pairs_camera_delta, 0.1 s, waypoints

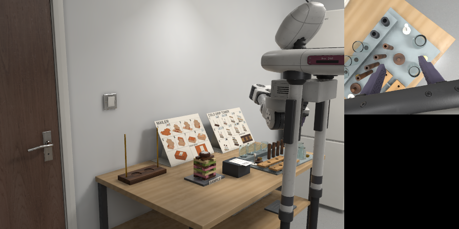R 797 64 2039, -3 86 51, 100 -2 9, 68. Base. Camera 1419, -1 -99 -17

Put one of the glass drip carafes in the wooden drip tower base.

position x=+22 y=+8 z=+25 rotation rx=+1.2 ry=+2.1 rz=-0.1 | base forward=+0 left=+0 turn_left=+0.0
